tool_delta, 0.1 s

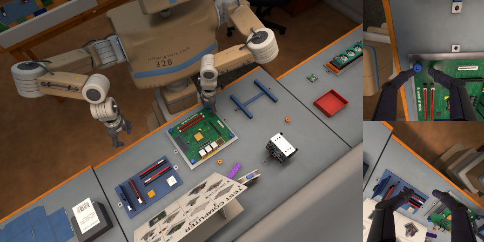R -304 874 398, 0 100 0, 37 0 93, 38, tips 0 -28 146, 0 27 147. L 44 1022 604, -1 100 0, 56 0 -83, 24, tips 0 18 145, 0 -23 147. Base. Camera 1866, -7 88 47, 100 8 0

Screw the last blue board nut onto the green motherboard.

R501501500500500500501t500500500i500500500 L521502500499501500498t500502501i500504499 B500500500
